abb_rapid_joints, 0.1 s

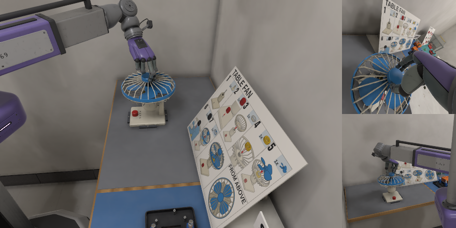R joints -61 94 135 -37 -100 96, 438 481 201, -1 0 -100, 77 -64 0, 43, tips 15 16 122, 24 74 123, 7 74 123, -8 29 64, -17 31 56. Torso joints 709. Camera 717 -220 596, -21 77 -61, 96 27 1
MoveAbsJ [-61.4,94.1,135.3,-36.6,-100.2,96.4], vmax, fine, tool0;
g_MoveTo 42.6;
Set_thumb [14.9,16.2,121.8];
Set_index [23.9,73.8,122.9];
Set_middle [7.2,73.7,123.1];
Set_ring [-7.6,28.7,64.2];
Set_little [-16.8,30.8,56.5];
Set_torso [709.2];

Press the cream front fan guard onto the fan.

MoveAbsJ [-61.4,93.8,134.9,-36.6,-100.0,96.5], vmax, fine, tool0;
g_MoveTo 27.4;
Set_thumb [16.2,37.3,116.8];
Set_index [22.2,62.1,121.2];
Set_middle [7.0,62.8,120.1];
Set_ring [-7.8,28.7,63.3];
Set_little [-16.2,30.9,57.1];
